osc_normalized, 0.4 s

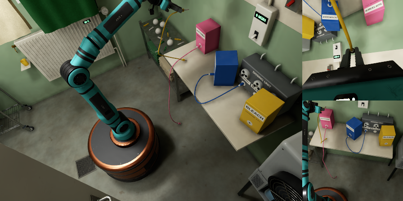R 638 238 1269, 78 -6 -62, 1 100 -9, 14. Base. Camera 434 -787 1888, -6 59 -80, 97 -15 -19

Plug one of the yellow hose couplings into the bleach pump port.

[0.089, -0.337, -0.039, -0.111, 0.011, -0.107, 1.00, 0.000, 0.000, 0.000]
